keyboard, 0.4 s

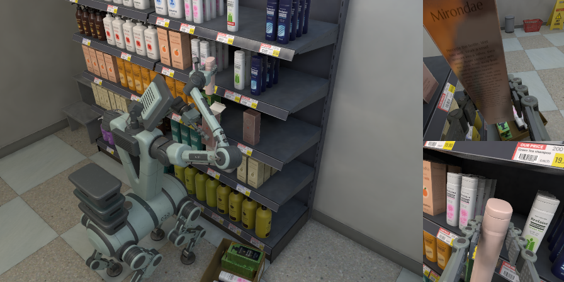R -33 679 1545, 30 9 95, 95 3 -30, 37. L -48 988 1453, 68 41 -61, -63 -11 -77, 43. Camera 1856, -2 58 82, 100 4 0

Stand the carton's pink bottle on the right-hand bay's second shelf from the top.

R> a4 r6 w4 i1 e1 l1 x10 L> x9
